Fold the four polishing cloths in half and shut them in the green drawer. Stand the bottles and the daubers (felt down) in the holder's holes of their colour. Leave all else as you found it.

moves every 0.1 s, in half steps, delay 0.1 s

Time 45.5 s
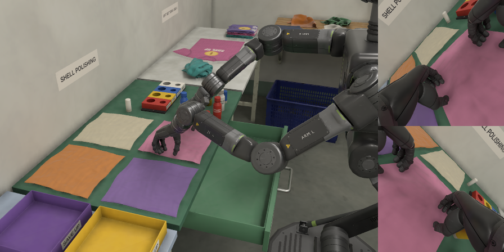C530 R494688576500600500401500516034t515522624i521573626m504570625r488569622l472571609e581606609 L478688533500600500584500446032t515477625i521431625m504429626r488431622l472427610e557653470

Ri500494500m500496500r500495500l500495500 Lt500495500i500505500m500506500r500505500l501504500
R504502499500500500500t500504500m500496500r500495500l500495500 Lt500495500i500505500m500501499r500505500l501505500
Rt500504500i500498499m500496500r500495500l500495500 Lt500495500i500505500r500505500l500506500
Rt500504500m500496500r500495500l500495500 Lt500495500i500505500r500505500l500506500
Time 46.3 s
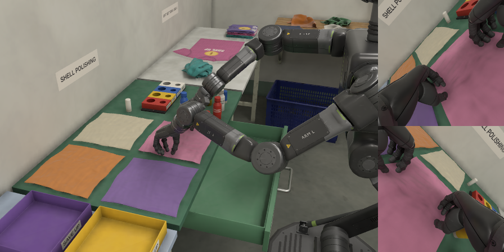C530 R495688576500600500401500516022t515529625i521571625m504560625r488557622l472559609e581606609 L478688533500600500584501446015t515466624i522441626m504430625r488443622l472441609e557653470

Rt500506500m500496500r500494500l500495500 Lt500496500r500505500l500505500
Rt500502499i500501500m500496500r500494500l500495500 Lt500497500r500505500l500506500
Rt500501499m500496500r500494500l500495500 Lt500497500r500505500l500506500
Rm500495500l500495500 Lt500496500r500505500l501505500
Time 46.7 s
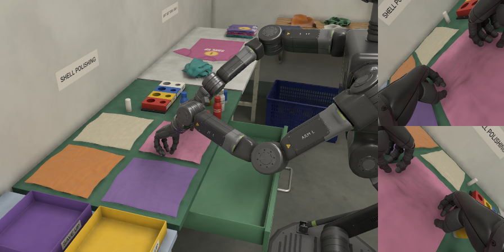C530 R495688576500600500401500516019t515529625i521572625m504555625r487549622l472553609e581606609 L478688533500600500584501446011t516462624i522441626m504430625r488449622l472447609e557653470

Ri500501500m500495500 Ll501504500
Rm500495500 Lt499496500
Rm500495500 Lt499495500
Rt500503500m500499500r500504500l500502500
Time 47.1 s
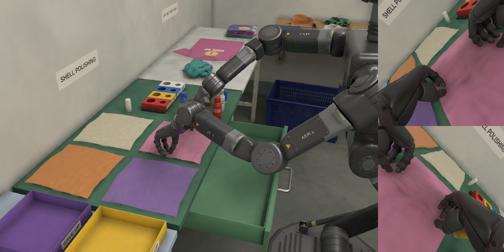C530 R495688576500600500401500516018t515529624i521573625m504550625r488547622l472549609e581606609 L478688533500600500584500446008t515459625i522441626m504430625r488453622l473451609e557653470

Rt502518495i499492499m500497498r500509500l500509500 Lt500495500
Rt504533487i499484496m501493495 Lt500492497i499505499m500502500r500489500l499493500
Rt506542479i499478494m501490494r500505500l500506500 Lt502477489i499512495m500506498l500489500
R500498500t504528484m501491495r500501500l500501500 L500500500t505461479i498521491m500512497r500493500l500492500
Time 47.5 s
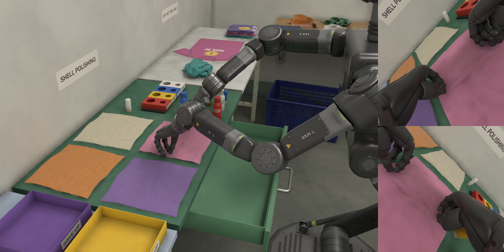C530 R495688576500600500401500516000t518554616i521561623m505544622r488555622l472557609e581607609 L478688533500600500584500446000t515452624i521445625m504432625r488445622l472446609e557653470

R500494500t502516491m500493497r500498500l501498500 Lt506462478i498522490m500512497r500499500
Rt497484509i500502502m499504504r500494500l501494500 Lt508469481
Rt497485509m499507506 L503496500t502515506i499495503m501500501r500503500l500503500
Rt498488508i500500502r500494500l500494500 Lt502514506i499498503m501503501r500505500l500506500
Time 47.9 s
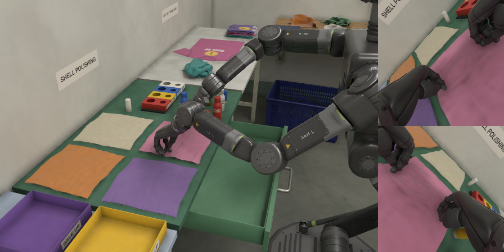C530 R494688576500600500401500516000t517548621i521562625m504543623r487551622l473553609e581606609 L478688533500600500584500446000t513440619i522450624m503436624r488444622l472443609e557653470

Rt498496503i500498501 Li499500502r500505500
Rt498501501i500497500 Li499504500m500504501r500506500l500506500
Rt498501501i501495500 Lm500505500r500505500
Ri500494500 Lm500506500
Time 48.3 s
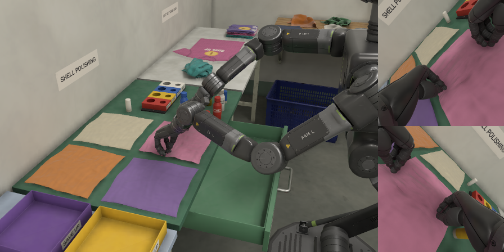C530 R494688576500600500401500516000t516547624i521561626m504545625r487547622l472549609e581606609 L478687533500600500584500446000t511448622i521451625m504438626r488451622l472450610e557653470

Ri500494500 Lm500507499
Ri500492499 Lm500508498
Rt499500500i500491499 Lm501508498
Ri500490498 Lm501508499
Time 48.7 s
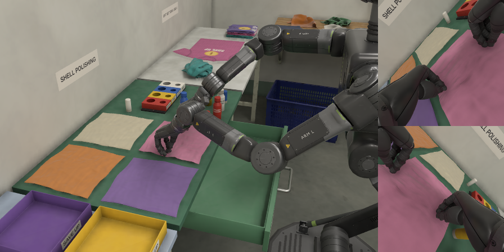C530 R494687576499600500401499517000t516547625i521558627m504546625r487547622l472549609e581606609 L478687533500600500584501446000t511449622i521452625m503441627r488453622l472451610e557653470

Ri500489497 Lm501508499
Rt500514495i499487496m500498499 Li500499501m500507498
Rt502530486i498480492m501494496 Lt506488495i499507497m501508495
Rt505542475i496473487m501490494 Lt508473487i498515493m501513493
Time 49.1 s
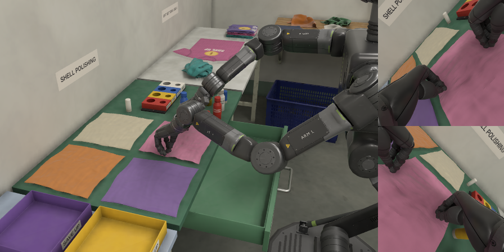C530 R494687576500600500401500517000t516549624i525554627m504545625r487547622l472549609e581606609 L478687533499600500584501446000t511449623i521452625m503442627r488453622l472451610e557653470

Lt510463478i497522489m501516492
Rt505529480i493482490
Ri495481490m500495497
Ri496480489 Lm503515493
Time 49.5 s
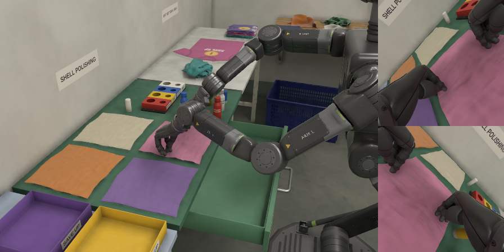C530 R494688576500600500401500516000t514560619i522548624m505540622r487547622l472549609e581606609 L478687533500600500584500446000t511444621i521454624m502442626r488453622l472451610e557653470

Rt506526482 Lt510468480
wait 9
Li497519490
hold
hold
hold
hold
hold
R502492499 L503494498
R502486499 L503488498
R503480500 L502484499
R503480500 L500480500
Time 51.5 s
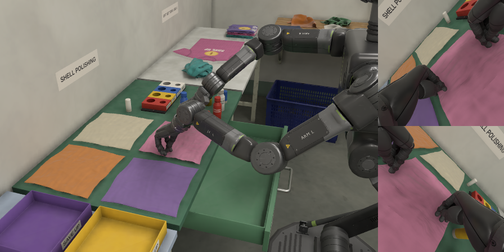C530 R494686576500600500401500516000t514560619i522548624m505540622r487547622l472549609e581605609 L478686533500600500584500446000t511444621i521454624m502442627r488453622l472451610e557653470

R503480500 L501480502
R503482500t501483506i499503501m499511504r500503500l500504500 L503480500
R503482500t500482506i500503500m498511503 L503482500t504512504i500495501m502504499r500496500l500497500
R503484500l500503500 L502482499t504513504i500495500m502503499
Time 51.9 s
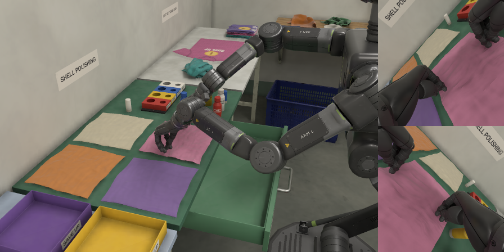C530 R495683576500600500401500516000t514558620i522550625m505541620r487549622l472552609e581603610 L478683533500600500584500446000t511446622i521453624m502443627r488452622l472450610e556652470

R502488499t500485505m498511504 L500486500t503512504i501496500
Rt500484505i501502501 Lr500499500
R502496499t499484505m498510504 L503498500t503503501i501498500m500504498
Ri501502501m498510504 Lt502507502i501496501m500503499
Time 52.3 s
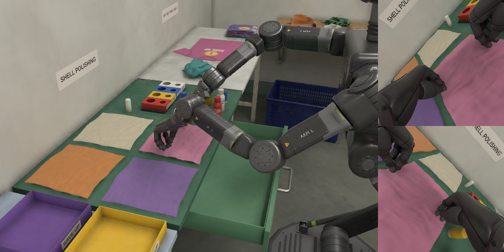C530 R494682576500600500401500516000t514558620i523549624m504542620r487550622l472553609e581603610 L478682533500600500584500446000t512448623i522453623m503443627r488449622l472448610e556651470

Rt499488504i501500501m497509504 Lt501508502
Rt498489503 Lt501505502i502498502
Rt498489503i502500501m497507503r500501500 Lt501505502i502499501l500499500
Rt498484504i502505502m497512505r500505500l499504500 Lt501511502i503493502m500499499r500495500l500495500
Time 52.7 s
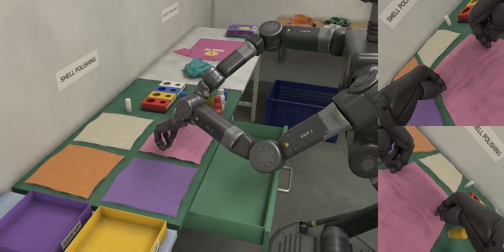C530 R494682576500600500401500516000t514556619i524549625m504543619r487550622l472553609e581602610 L478682533500600500584500446000t512449623i523453623m503443627r488449622l472448610e556651470

Rt497474505i502514502m496520505r499512500l499511500 Lt500521503i502484503m499490501r500489500l500488500
Rt497472504i502520502m497525505r499513500l500513500 Lt500525502i502478502m500489500r500486500l500486500
Rt496471504i502516501m499521503r499513500l501514500 Lt501520501m501489499r500490499l500490500
Rt499486500i500511499m500511500r501508500 Li499491500r500491500l501492500
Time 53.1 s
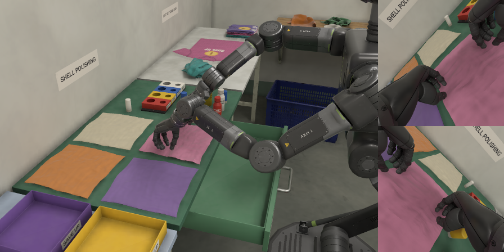C530 R494682576500600500401500516021t511530624i527566627m501567624r486564622l472566610e581602610 L478682533500600500584500446024t512472625i525433625m503433627r488436621l472434610e556651470

Rt501494500i499504499m501504500r501506500l501506500 Ll501494500
Rt502498500l500502500 Lt501501500i498499500
Ri498500500m502500501 Li498500500
Rt502500501i498500500m501499501 Lt501500500i498500500m500501500
Ri497500500m501499501
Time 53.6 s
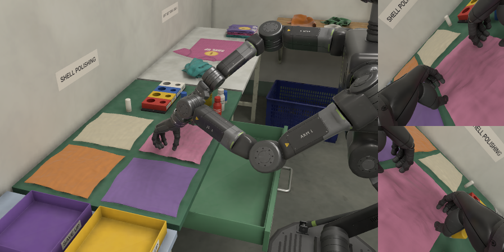C530 R494682576500600500401500516032t512523624i525570626m502571624r487570622l472572610e581602610 L478682533500600500584500446031t513476625i523430625m504430626r488431622l473428610e556651470

Li499500500
Lt501499500
Rt501500500i499500500
Ri499500499m501499500
hold
Rt501495500i499505500m501505500r500505500l500505500 Lt501505500i499496500m500496500r500495500l500496500
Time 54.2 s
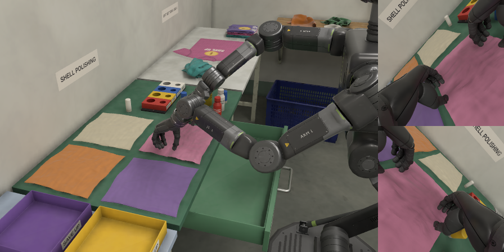C530 R494682576500600500401500516031t514524625i522569625m504569625r487570622l472571610e581602610 L478682533500600500584500446030t514476625i522430625m504431626r488431622l473428610e556651470

Rt501490500i499510500m500511500r500510500l500510500 Lt501510500i499490500m500490500r500490500l500490500
Rt501489500i500511500m500512500r500511500l501510500 Lt500512500i500489500m500488500r500488500l500488500
Rt500492500l500508500 Li500492500
Rm500503500
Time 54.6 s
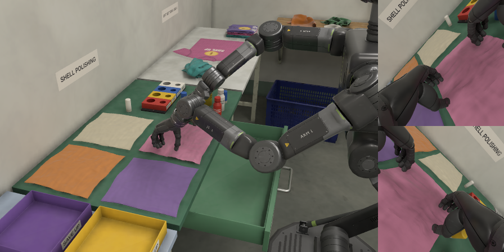C530 R494682576500600500401500516053t515513625i521581625m504581625r487581622l473583610e581602610 L478682533500600500584500446052t515487625i521419626m504419626r488419622l473416610e556651470

hold
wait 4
Rt500495500i500505500m500505500r500506500l500505499 Lt500505500i500495500m500495500r500495500l500496499
Rt500489500i500511500m500511500r500511500l500509498 Lt500511500i500489500m500490500r500489500l500492498
Rt500488500i500512500m500511500r500512500l500510497 Lt500512500i500488500m500489500r500488500l500491498
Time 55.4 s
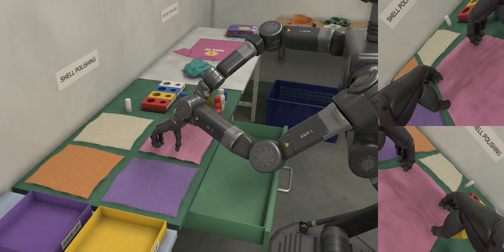C530 R494682576500600500401500516064t515507625i521587625m504587625r487587622l472589609e581602610 L478682533500600500584500446064t515493625i521413626m503413626r487413622l473411609e556651470

Ll500494498
Rm500503500 Ll500497499
Lm501499499
hold
hold
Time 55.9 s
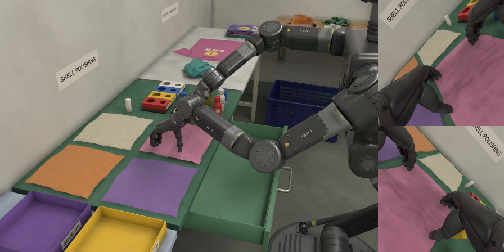C530 R494682576500600500401500516080t515499625i521594625m504594625r487595622l472595607e581602610 L478682533500600500584500446080t515501625i521405626m504406625r487405622l472405607e556651470

R503502500 L503502500
R503506500 L503506500
R503514500 L502512503
R502516499501500502500 L502516503501500502500
R503518500 L504518505
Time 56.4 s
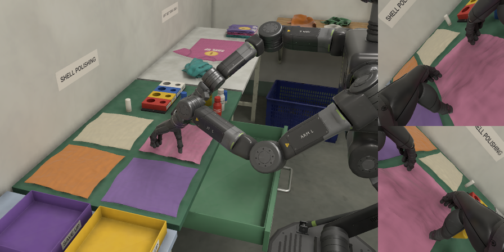C530 R495684576500600500401500516080t515499625i521594625m504594625r487595622l472595607e581604610 L478684533500600500584500446080t515501625i521405626m504406625r487405622l472405607e556652470

R503516500 L504516502
R503512500 L502510503500500503500
R502508499 L504508502
R502504499
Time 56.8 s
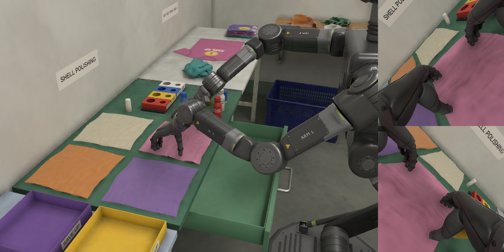C530 R495687576499600500401499516080t515499625i521594625m504594625r487595622l472595607e581606609 L478687534499600500584501446080t515501625i521405626m504406625r487405622l472405607e558653470

L503500500
hold
hold
Rt500504500i500494500m500494500r500496499l500487503 Lt500497500i500504500m500506501r500505500l500504502
Rt500510500i500488500m500489500r500490499 Lt500491500i500510500m500511501r500511500l500510502
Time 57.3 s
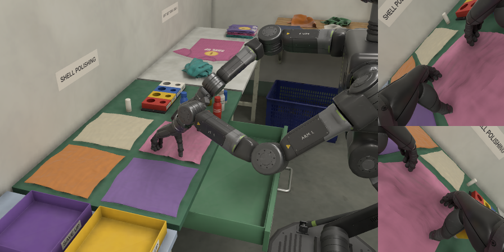C530 R495688576499600500401499516080t515499625i521594625m504594625r487595622l472595607e581606609 L478687534499600500584501446080t515501625i521406626m504406625r487405622l472405607e558654470

Rt500511500i500488500m500488500r500489500 Lt500491500i500511500m500512500r500511500l500510502
Rt500510500i500495500m500495500r500489500 Lt500491500i500511500m500505500r500510500l500507501
Rt500503500i500496500m500495500r500495500 Lt500492500i500504500m500505500r500505500l500504500
Rt500502500i500497500r500497500 Lt500502500i500499500m500501500r500504500l500503500
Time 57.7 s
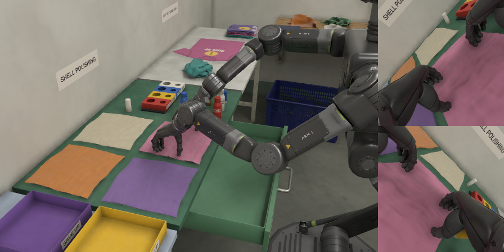C530 R495688576499600500401499516057t515511625i521582625m504583625r487582622l472583610e581606609 L478687534499600500584501446058t515491625i521419626m504417626r488418622l472416609e558654470

Rt500503500 Lt501493499i500505499m500505499r500506500l500506500
Lt502477496i500515498m500509498r500506500l500506500
Rt500507499i500496499m500497499r500495500l500495500 Lt503460490i499523496m500513497
Rt501521497i499488499m500493499r500493500l500493500 Lt499504500i500496500m499498500r500497500l500496500
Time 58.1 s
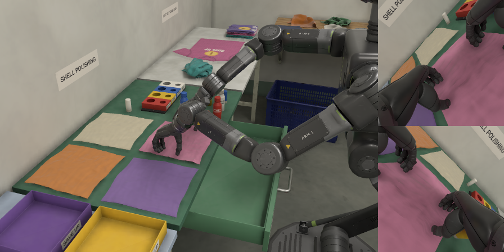C530 R495687576499600500401499516051t515513625i521579625m504580625r487580622l472582610e581606609 L478687534499600500584501446033t516475623i521428624m505425624r488424622l472423609e558654470

Rt502527494i499484498m500491498r500493500l501493500 Li500488502l500495500
Rt500494501i500504501m500503501r500503500l501504500 Lm500492502r500496500
Rt499484502m500506501r500506500
hold
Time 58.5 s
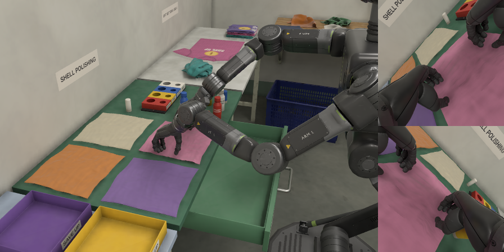C530 R495687576499600500401499516032t516527623i521572625m504575625r487576622l473579610e581606609 L478687534499600500584501446048t515484624i521421626m504421625r488421622l472419609e558654470

hold
hold
Rt500497500i500502500m500502500r500502500l500502500 Lt501503500i500497500m500497500r500497500l500497500
Rt500492500i500508500m500508500r500507500l500507499 Lt501509500i500491500m500491500r500491500l500491499
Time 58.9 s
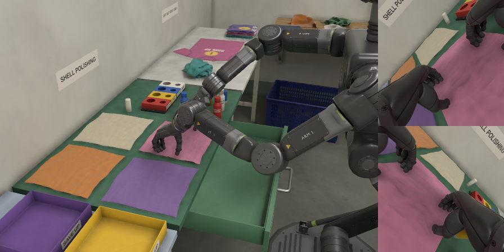C530 R495687576499600500401499516050t515514624i521579626m504580625r487580622l473583610e581606609 L478687534499600500584501446051t515486624i521420626m504420625r488420622l472418609e558654470

Rt500487500i500513500m500513500r500513500l500510498 Lt500514500i500486500m500486500r500486500l500488498
Rt500487500i500513500m500513500r500513500l500509498 Lt500512500m500488500r500488500l500490498
Rm500508500r500508500
Ll500498499
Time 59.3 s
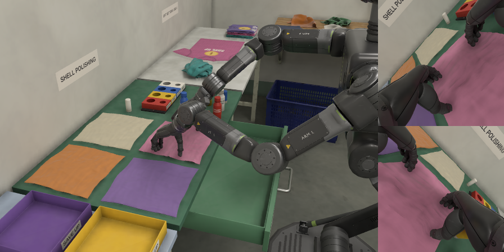C530 R495687576499600500401499516078t515500624i521594626m504594625r487594622l473593607e581606609 L478687534499600500584501446078t515500624i521406626m504406625r487406622l472405607e558654470

Rl500502499
hold
hold
R503500500 L503500500
Rl500499501
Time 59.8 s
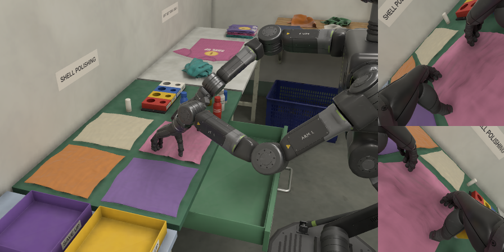C530 R495688576499600500401499516080t515499624i521594626m504594625r487595622l473595607e581606609 L478687534499600500584501446080t515501624i521406626m504406625r487405622l473407608e558654470

hold
R502500499l500500501 L502498499
Rl500501500
hold
hold
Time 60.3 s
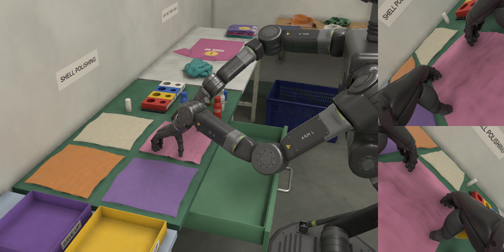C530 R495688576499600500401499516080t515499624i521594626m504594625r487595622l472595607e581606609 L479688534499600500584501446080t515501624i521406626m504406625r487405622l473407608e558654470

R503500500m501500500 L500500500
Rt501501500
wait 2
Rt500506500i500496499m500494500r500495500l500497501 Lt500493500i500504500m500505500r500505500l500506502
Rt500512500i500490499m500489500r500489500l500492503 Lt500488500i500509500m500511500r500510500l500512502
Rt500513500i500489500m500488500r500488500l500491502 Lt500487500i500510500m500512500r500511500l500512501
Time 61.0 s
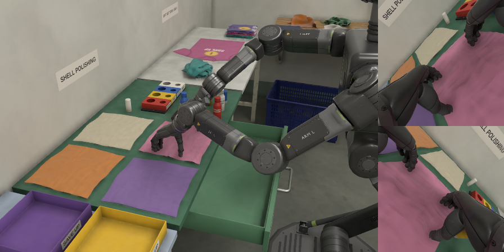C530 R495688576499600500401499516073t515503624i521589625m504591625r487590622l472592608e581606609 L478688534499600500584501446072t515497624i521410626m504410625r487410622l473413610e558653470

Rt500513500i500487500m500488500r500488500l500492501 L503500500t500487500i500510500m500512500r500511500
Rt500511500i500494500m500489500r500495500l500495500 Lt500498500i500501500m499500500r500504500l500498499
R500502500t500505500i500495500m500495500r500495500l500495500 Lt501482499i500506499m500504499r500504500l500499500
Rt500504500m500495500r500498500l500495500 Lt502466494i500515498m500509498r500503500l500501500
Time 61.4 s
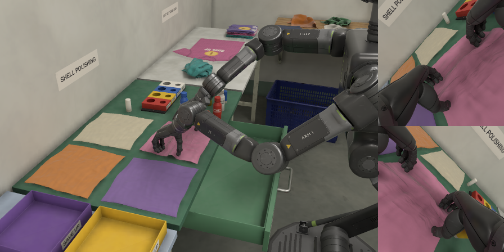C530 R495688576499600500401499516053t515511624i521579625m504580625r487579622l472583609e581606609 L479688534499600500584501446057t515490624i521418626m504417625r487419622l473418609e558653470

Rt500504500 Lt504455487i500522496m500513497
Rt501505500 Lt504464487i500520496m500514498r500507500l500506500
R503502500 Lt501486495m500511499r500511500l500511500
Lt499505504i500503500r500512500l500512500
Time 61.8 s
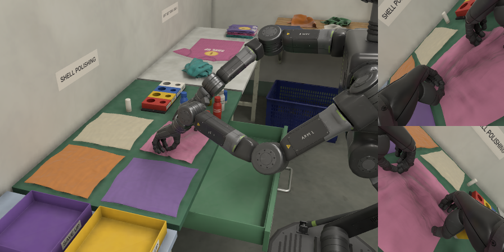C530 R494688576499600500401499516052t515511624i521577625m504579625r487578622l472579609e581606609 L478688534499600500584501446000t518448614i521439622m504434623r487427622l473425609e558654470

Rt501509500i500496500r500495500l500496500 Lt498512507i500500501m500503501r500510500l500510500
Rt502524496i500488498m500493498l500495500 Lt498513507i500498502m500501502r500507499l500507500
Rt503537491i499481496m500489497r500495500 Lt499511505i500497502r500505499
Rt503532492m500490498r500495500l500495500 Lr500504500l500503500
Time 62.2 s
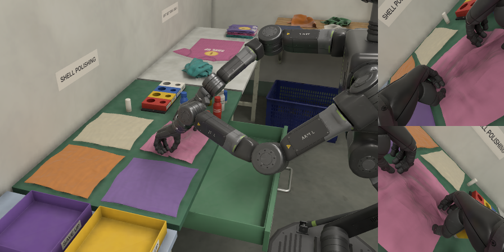C530 R495688576500600500401500516024t516531622i521566624m504573624r487573622l472575609e581607609 L479688534499600500584501446009t516461622i521438624m504437624r487438621l472436609e558654470

Rt501511498i500492499m500493500r500493500l500493500 Lt499504502i500499501m500501501r500503500l500503500
Rt499495503i500498501m500495501r500491500l500491500 Lt499503501
Rt499492503i500499501r500493500l500493500 Lt499503501r500502500l500502500
Rt499493503i500500501m500496501r500494500l500494500 Lm500501500r500502500l500502500
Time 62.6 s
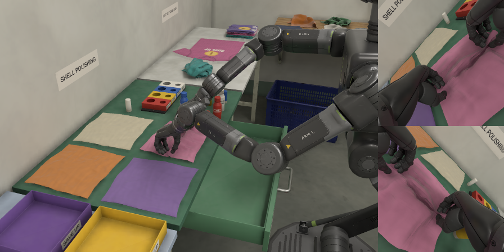C530 R494688576499600500401499516010t516538621i520560623m504567624r487564622l472566609e581607609 L478688534498600500584502446013t515465623i521437625m504438625r487441621l472439609e558654470

Rt499494502r500495500l500495500
Rt499495502i501501501
Rr500497499l501497500
Lt500502500
Rt500498501r500498500
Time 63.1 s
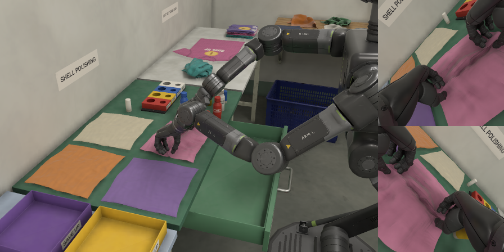C530 R494688576499600500401499516017t515531623i521561625m504566625r487558621l473560609e581606609 L478688534498600500584502446014t515467623i521438625m504438625r488442621l472441609e558654470

Rl500499500
Rm500497500
Lt500501501
Rr500499500
Rl500499500
Rt500501499i500498500m500497499 Lt500498500i500501500m500501500
Rt501514496i499491498m500494498 Lt501486495i500508498m500505499
Rt503527489i499485495m500490497 Lt503472488i499515495m500509497r500501500
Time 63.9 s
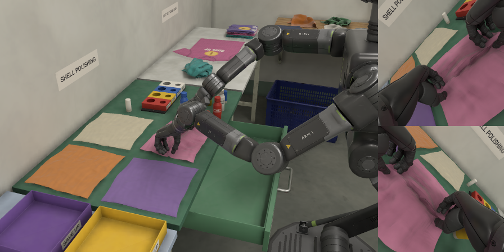C530 R494688576499600500401499516011t515534623i521559625m504563625r487557622l472558609e581606609 L478688534499600500584501446009t515464623i521439625m504439625r488442621l472441609e558654470

Rt504534483i499481492m500488496r500499500 Lt505464481i499520492m500511495l500501500
Rt504529484i499482492m500489496r500497500l500498500 Lt504471484m500509496r500502500l500502500
Ri499481492
Rt503528485m501491497r500497499l500497500 Lt504472484i500519492m501508497r500502500l500502500
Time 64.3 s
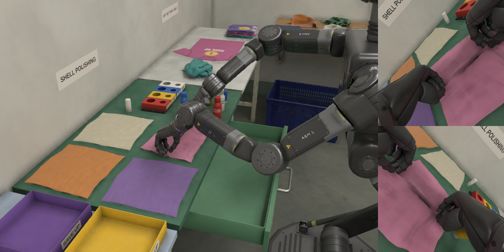C530 R495688576499600500401499516000t515543621i518556624m504557624r487555622l472557609e581607609 L479688534499600500584501446000t516455621i520442624m504444623r488444622l472442609e558654470

Rt505528484i502479491m501490496r500498499 Li500520492m501509497r500502500l500502500
Rr500498500l500497500 Lt504472483r500502500l500502500
Rt505529484i503478491m500489496r500498500 Lt504473484i495519492m501510496r500502500l501502500
Lr500502500l501502500
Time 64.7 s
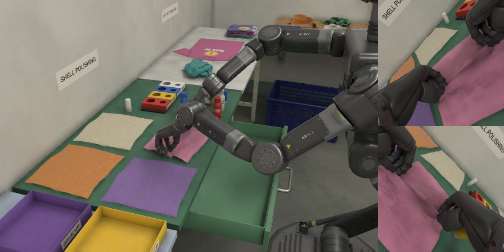C530 R495688576499600500401499516000t516543621i519556625m504557624r487552622l472554609e581607609 L479688534499600500584501446000t516452620i528447624m504444624r487447622l472445609e558654470

Ri500477490r500498500 Lt504474484i492515493m501511495r500502500
Rt504531483m501488495r500498500l500498500 Lr500502500l500502500
Ri497477489 Lt504474484i492515493
Rt503532482 Li495518491
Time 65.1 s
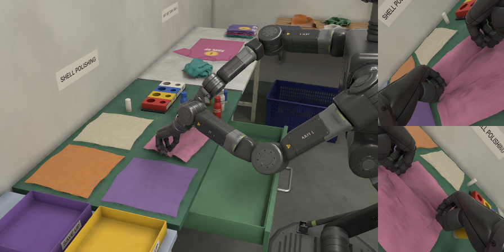C530 R494688576499600500401499516000t517542622i522556625m503556625r487550622l472552609e581606609 L479688535499600501584501446000t514450620i522444625m505444624r487449622l473447610e558654470

Ri497476489m501487494r500499500 Li498520491
Rl500499500
Rt503533481 Lm500512495
Ri498476489r500499500 Lt506474484
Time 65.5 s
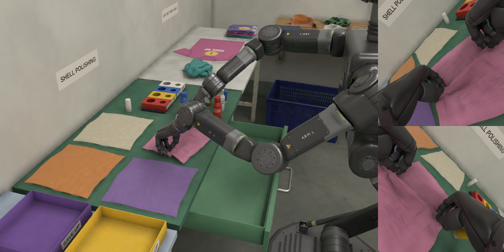C530 R494688575499600500401499516000t517542622i521555626m503556625r487549622l472551609e581606609 L479688534499600501584502446000t514450619i520444625m504444625r487449622l472447609e558654470

Li499521490
Lm501512495r500501500
Ri498475488m502487494 Ll500501500
Rl501499500 Lm500513494
Rr500499500 Lt505474484i495521490
